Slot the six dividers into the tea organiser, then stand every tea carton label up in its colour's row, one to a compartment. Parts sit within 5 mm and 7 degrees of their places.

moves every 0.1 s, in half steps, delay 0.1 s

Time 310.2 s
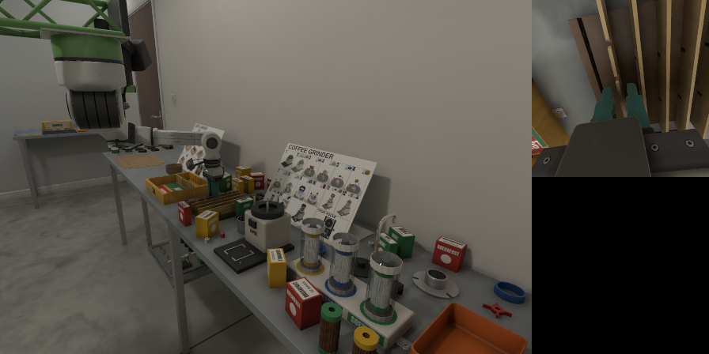C517 R447609534500600500561500421019e367540518

hold
hold
R500498500500500500481
hold
hold
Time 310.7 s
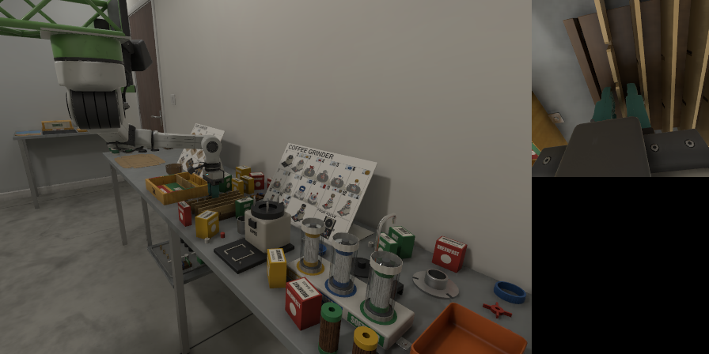C517 R447612534500600500561500421019e367542517

hold
hold
hold
hold
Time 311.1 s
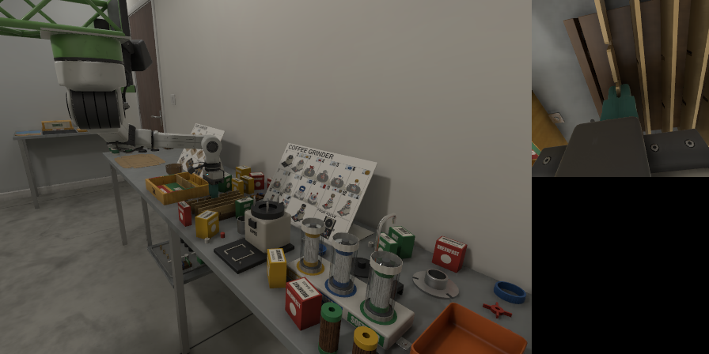C517 R447612534500600500561500421003e367542517

hold
R500470500
R500440500e495464511
R494410503500504500500e489446513
R483398510500512500500e485440512
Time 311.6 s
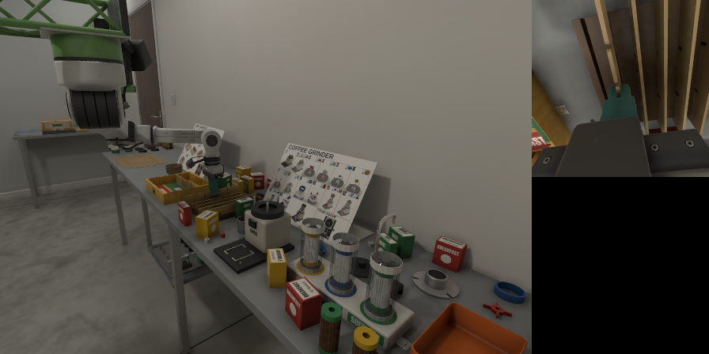C517 R447603534500600500560500420003e367538518

R453416531500534500500e460446498
R421446552498560500500e440454484
R398474569498576500500e429462473
R391490573500582500500
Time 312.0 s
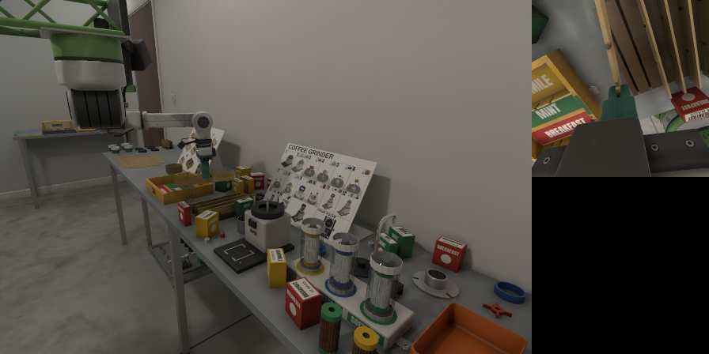C517 R435588542500600500533499406003e359527518

R389500573502584500500
R391500573502584500500
R393500573500584500500e461484476
R393500573500582500500e470482481
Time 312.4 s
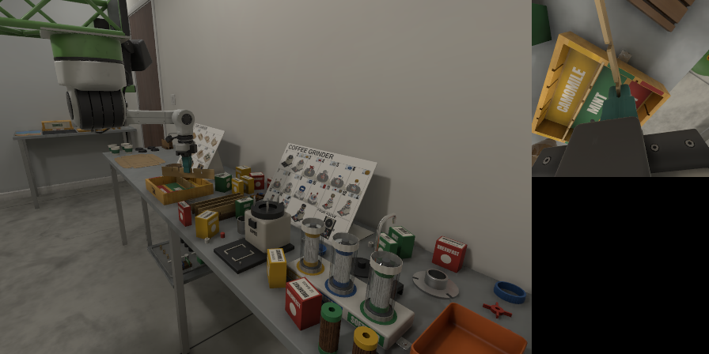C517 R413588558500600500474500404003e346523511

R395510571502580500500e478490486
R402522566502578500500
R428538547502556500500
R464548524502530500500
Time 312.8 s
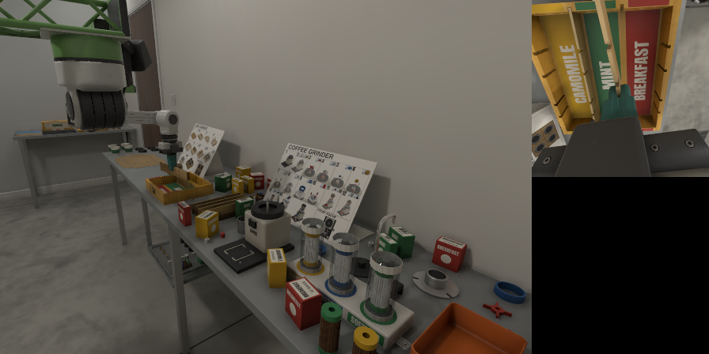C517 R391591573501600499427500432003e341521508

R491538507
hold
R500502500
hold
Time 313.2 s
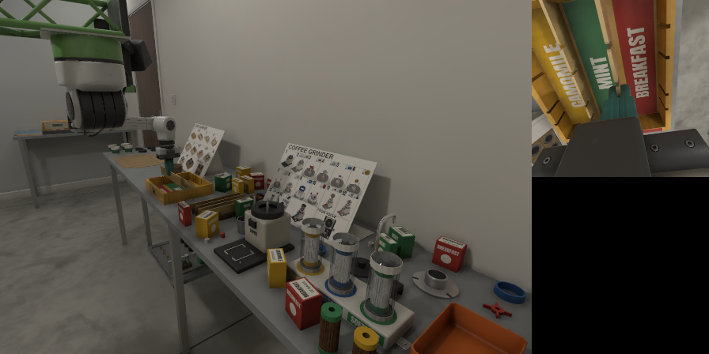C517 R389597575501600500422500438003e342525508

hold
R500506500502500504500
R500512500507500507500
R500514500
R500512498504500502500
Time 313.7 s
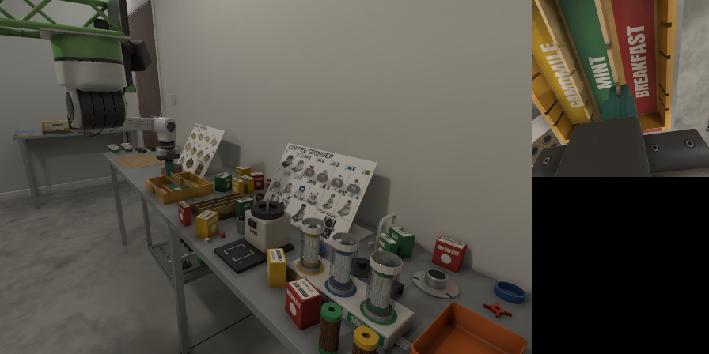C517 R389599575498600502422500438003e342526508

R502510496
R504506496
R502508498498500498500
R500510500496500496500
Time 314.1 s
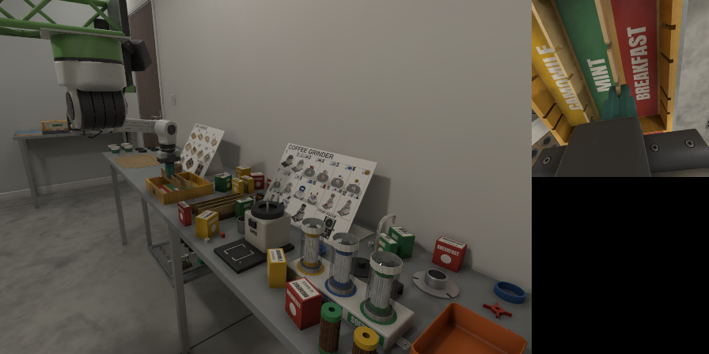C517 R389601574497600504421500438003e341527507

R500514502494500497500
R500516502
R500522500498500498500
R498528500e504510500
